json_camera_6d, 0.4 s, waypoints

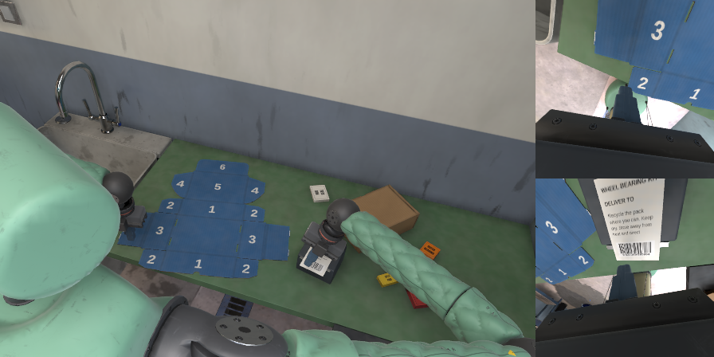R 120 241 1192, -37 70 61, 85 52 -8, 0. L -415 174 1245, -4 72 70, 99 10 -4, 0. Base. Camera 1111, 4 -72 -70
{"right": {"position": [0.120, 0.241, 1.192], "rotation": [0.375, -0.486, 0.789, 0.849, 0.522, -0.082], "gripper": 0.000}, "left": {"position": [-0.415, 0.174, 1.245], "rotation": [0.095, -0.692, 0.716, 0.994, 0.098, -0.038], "gripper": 0.000}, "base": [0.000, 0.000, 0.000]}

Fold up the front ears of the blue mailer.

{"right": {"position": [-0.001, 0.216, 1.224], "rotation": [0.165, -0.640, 0.750, 0.974, 0.227, -0.020], "gripper": 0.000}, "left": {"position": [-0.415, 0.175, 1.245], "rotation": [0.095, -0.692, 0.716, 0.994, 0.098, -0.038], "gripper": 0.000}, "base": [0.000, 0.000, 0.000]}
